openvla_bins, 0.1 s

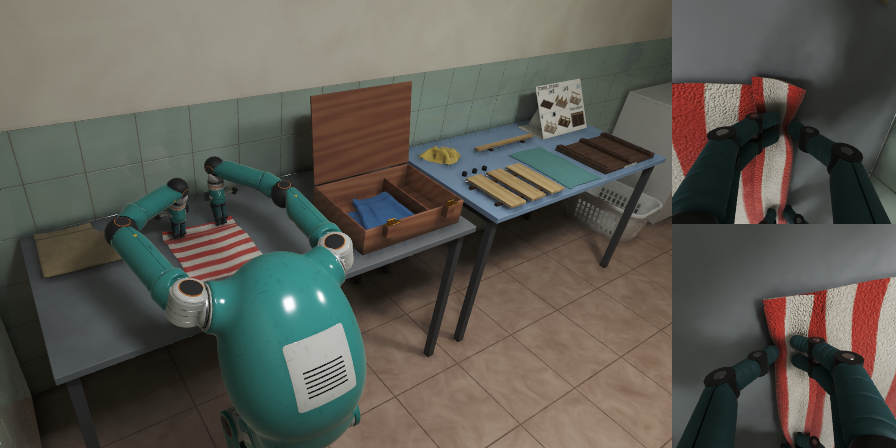R -457 -16 1997, -7 83 56, 54 50 -68, 12, tips 0 -14 146, 12 15 146, -12 15 146. L -594 27 1907, -26 63 74, -49 -74 46, 8, tips 0 13 145, 12 -12 146, -12 -12 146. Base. Camera 1153, 8 -83 -55

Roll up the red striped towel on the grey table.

128 128 128 134 126 131 9 128 133 126 128 126 127 128 125 126 128 128 128 128 128 128 17 128 128 128 128 128 128 128 128 128 128 128 128
